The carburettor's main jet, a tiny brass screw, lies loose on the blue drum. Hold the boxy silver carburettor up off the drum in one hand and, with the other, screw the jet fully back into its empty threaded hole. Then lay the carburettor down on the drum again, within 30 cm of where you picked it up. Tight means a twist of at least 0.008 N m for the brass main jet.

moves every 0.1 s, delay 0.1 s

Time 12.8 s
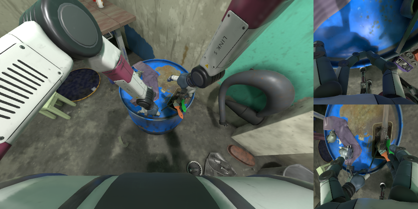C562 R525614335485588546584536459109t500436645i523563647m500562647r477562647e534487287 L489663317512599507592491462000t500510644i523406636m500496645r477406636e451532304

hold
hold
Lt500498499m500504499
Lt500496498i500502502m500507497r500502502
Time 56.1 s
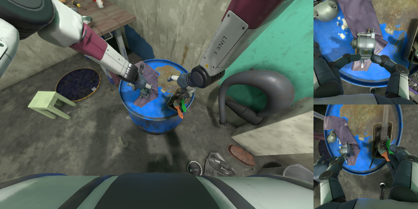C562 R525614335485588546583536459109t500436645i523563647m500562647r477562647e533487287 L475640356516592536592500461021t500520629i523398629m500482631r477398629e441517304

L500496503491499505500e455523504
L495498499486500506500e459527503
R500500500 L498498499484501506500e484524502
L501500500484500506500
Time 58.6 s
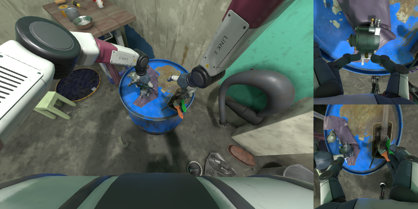C562 R525614335485588546584536459109t500436645i523563647m500562647r477562647e534486287 L475647356500600500592500462021t500520629i523398629m500482631r477398629e435542305

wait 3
Lt500494500m500505500
hold
Lm500505500
Lt500496500m500505500
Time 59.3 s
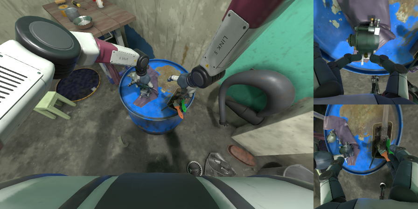C562 R525614335485588546584536459109t500436645i523563647m500562647r477562647e534486287 L475647356500600501592500462012t500516629i523398629m500486631r477398629e435542305

Lt500497500m500505500
Lt500497500m500505500
Lt500496500m500505500
Lt500500499m500501499
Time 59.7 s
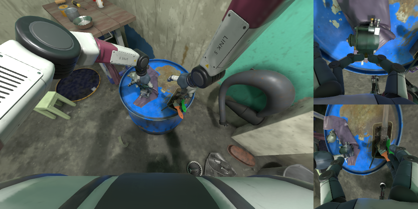C562 R525614335485587546584536459109t500436645i523563647m500562647r477562647e534486287 L475647356500600501592500462005t500513630i523398629m500490631r477398629e435542305

L500501499t500499498i500503502m500503498r500503502
Li500505504m500503497r500505504
Lt500498499i500505504m500504499r500505504
Li500504503r500504503
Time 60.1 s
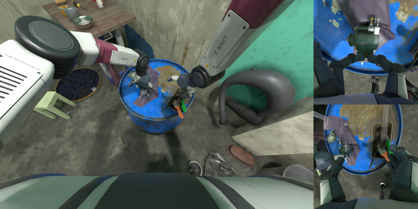C562 R525614335485588546584536459109t500436645i523563647m500562647r477562647e534486287 L475647356500600500592500462003t500513628i523401632m500492630r477401632e435542305

Li500505504r500505504
hold
Li500504503m500503498r500504503
L500500500i500505504r500505504
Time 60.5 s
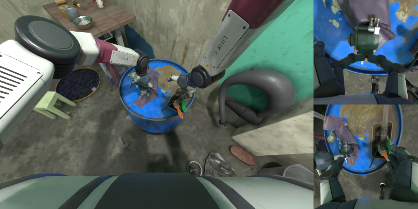C562 R525614335485588546584536459109t500436645i523563647m500562647r477562647e534486287 L475647356500600501592500462003t500513629i523406636m500492630r477406636e435542305

L500499500
L500498501i500505504r500506504
L500497501
L500496500i500502501m500504498
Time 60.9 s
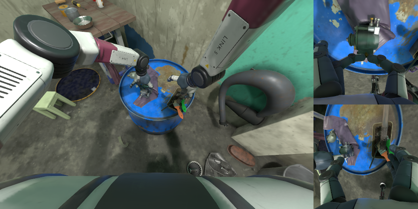C562 R525614335485588546584536459109t500436645i523563647m500562647r477562647e534486287 L475646356500600500592500461003t500513629i523411640m500492630r477412640e434542305

L500495500i500499499
L500494500
L500493500i500501500
L500495500
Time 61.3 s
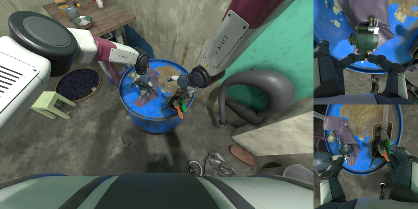C562 R525614335485587546584536459109t500436645i523563647m500562647r477562647e534486287 L475644356500600501592500461003t500513629i523411640m500492630r477414641e434540305

hold
hold
L496487502
L491475504500498500500
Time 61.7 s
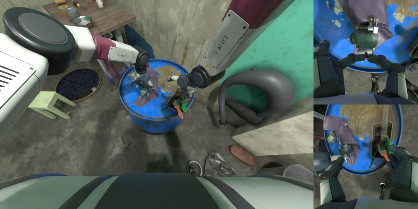C562 R525614335485588546584536459109t500436645i523563647m500562647r477562647e534486287 L475643356500600500592500461003t500513629i523414641m500492630r477414641e433538305

L485475506500492500500
L481483508500486499500
L479490509501483499500
L479493509501481499500e491491499
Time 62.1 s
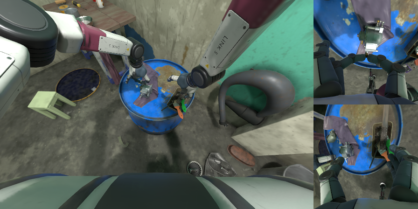C562 R525614335485588546584536459109t500436645i523563647m500562647r477562647e534486287 L468633359501600501597499475003t500513629i523414640m500492630r477414641e426532305

L480495508501481500500e493493499
L480496509501481500500e491496498
L480496509501481499500e490496498
L480494509501481499500
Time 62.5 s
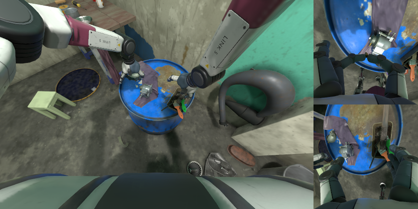C562 R525614335485588546584536459109t500436645i523563647m500562647r477562647e534486287 L459631363501600503600499504003t500513629i523413640m500492630r477414641e423529304

L480495508501481500500
L479496508501482500500
L480496508502482499500
L480495509502481499500
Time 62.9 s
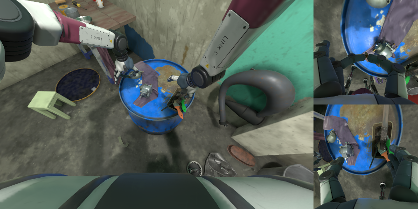C562 R525614335485588546584536459109t500436645i523563647m500562647r477562647e534486287 L450629367501600505595497531003t500513629i523413640m500492630r477414641e419528304

L480495509501481499500
L480495508501481499500
L481496508501482499500
L482495508501483500500
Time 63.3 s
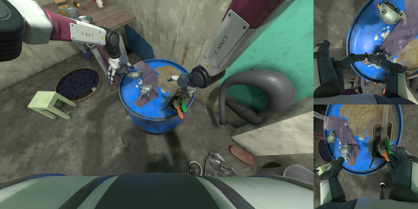C562 R525614335485588546584536459109t500436645i523563647m500562647r477562647e534486287 L442627370501600507582495557003t500513629i523413640m500492630r477414641e416527303

L486497506501487500500
L491498503501492500500
L496499501500496500500
hold
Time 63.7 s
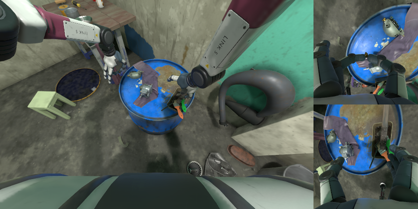C562 R525614335485588546584536459109t500436645i523563647m500562647r477562647e534486287 L437626372500600509572494570003t500513629i523413640m500492630r477414641e414527303

hold
hold
R495503498499499500500
R484510493495495501500
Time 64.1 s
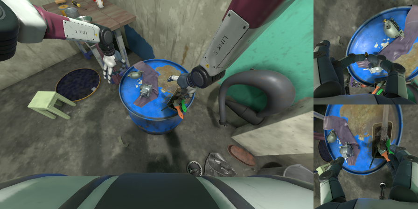C562 R524614334485588545584536459109t500436645i523563647m500562647r477562647e533487287 L436626373500600508571494570003t500513629i523413640m500492630r477414641e414527303

R469518486491491502500e501512508
R455525478487487503500e500517512
R443528471485483503500e503525515
R436527467485480503500e506528517
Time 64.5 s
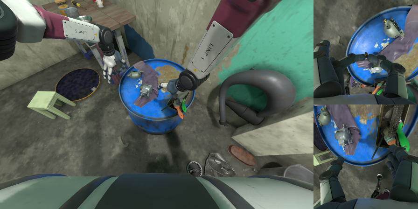C562 R506624325475593526589532469109t500436645i523563647m500562647r477562647e534494291 L437626373500600508571494570003t500513629i523413640m500492630r477414641e415527303

R433524466485478502500e507536519
R433519471488478501500e508540519
R437511483494480500500e509542517
R443504498499485499500e510546515
